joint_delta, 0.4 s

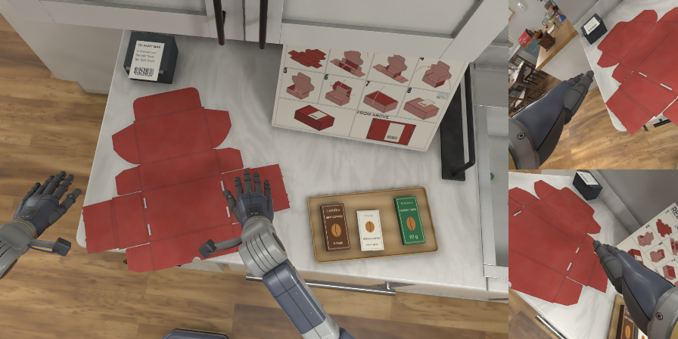R joints 41 73 -67 92 56 -83 28, 566 -165 1010, -5 -2 -100, 97 25 -5, 28, tips 55 104 75, 26 141 100, 4 153 102, -18 145 98, -39 120 89. L joints 52 67 -59 106 48 -99 37, 511 252 1033, -5 0 -100, -100 -8 5, 30, tips 56 -103 74, 27 -144 97, 5 -153 102, -17 -142 101, -40 -121 88. Torso joints 578. Base. Camera 381 -195 1990, 30 3 -95, 11 -99 1

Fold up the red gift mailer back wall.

R462488509269582610218499t501500500i500501498m500500500r500500500l499502497 L471416407503391535580499t499499500i500500500m500500500r500497496l499498497 T501 B500500500
